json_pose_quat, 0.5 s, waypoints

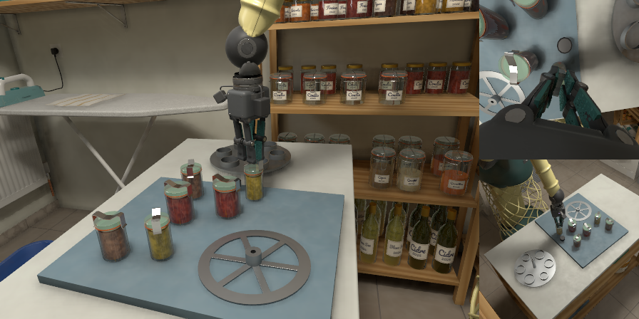R 645 -249 134, 1 0 -100, -67 -74 0, 13. Base. Camera 614 481 410, 7 -93 -37, -100 -6 -6
{"arm": {"position": [0.645, -0.249, 0.134], "rotation": [0.001, -0.933, 0.360, -0.004], "gripper": 0.013}, "base": [0.000, 0.000, 0.000]}

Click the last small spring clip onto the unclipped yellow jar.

{"arm": {"position": [0.645, -0.249, 0.106], "rotation": [0.001, -0.933, 0.360, -0.005], "gripper": 0.000}}
